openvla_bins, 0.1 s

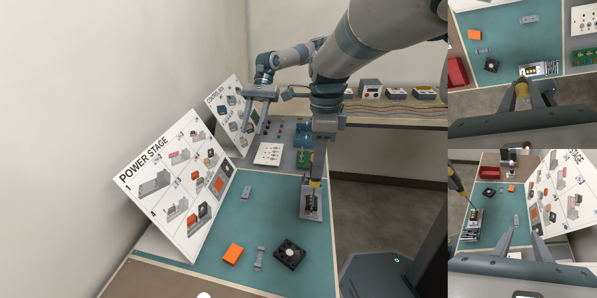R 98 -67 817, -24 97 -7, -86 -18 47, 48. L 242 52 593, 10 85 51, 32 -51 80, 29. Camera 556, -10 -85 -51

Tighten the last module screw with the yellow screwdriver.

128 128 128 128 128 128 95 128 128 128 132 165 150 36
